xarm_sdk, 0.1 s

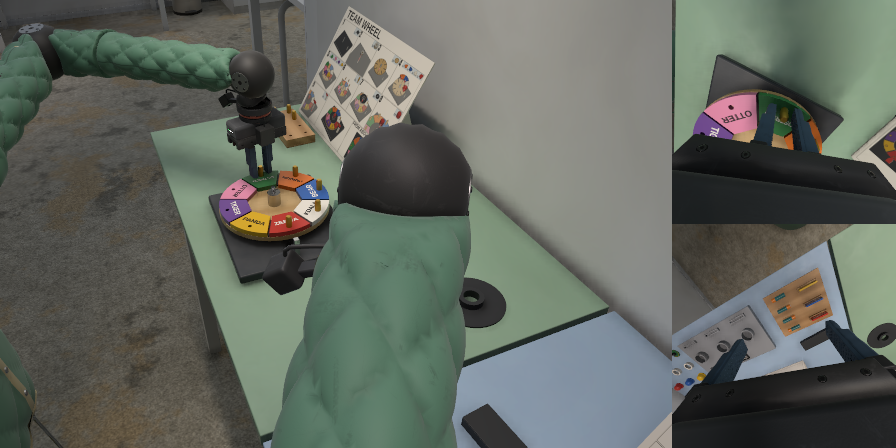R 598 -266 287, 0 0 -100, 11 99 0, 110. L 588 488 69, 0 0 -100, 94 35 0, 23. Base. Camera 474 -559 706, 20 77 -60, 97 -26 -1
right.set_servo_cartesian([598.0, -265.8, 287.2, -179.9, -0.1, 173.6])
right.set_gripper_position(850)
left.set_servo_cartesian([588.4, 487.5, 69.1, -179.8, -0.1, 110.7])
left.set_gripper_position(175)
base.move(0.0, 0.0, 0.0)

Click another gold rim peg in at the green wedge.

right.set_servo_cartesian([598.1, -265.7, 287.1, -180.0, -0.1, 173.6])
left.set_servo_cartesian([588.4, 487.7, 68.9, -179.8, -0.1, 110.7])
left.set_gripper_position(214)
